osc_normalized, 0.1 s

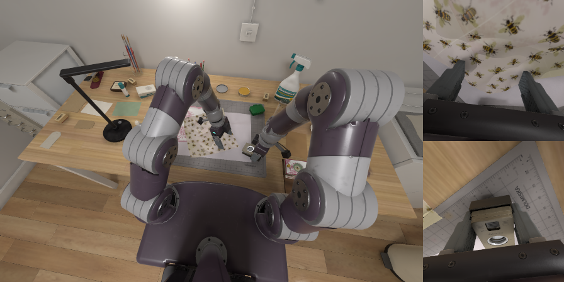R 332 -162 44, 3 5 -100, -90 43 0, 56. L 403 -11 20, -13 -33 -93, 93 -36 0, 86. Base. Camera 6 7 684, 49 6 -87, 13 -99 0

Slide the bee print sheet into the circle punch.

[0.000, 0.000, 0.000, 0.000, 0.000, 0.000, 0.02, 0.002, 0.006, 0.004, -0.095, 0.036, 0.001, -0.75, 0.000, 0.000, 0.000]
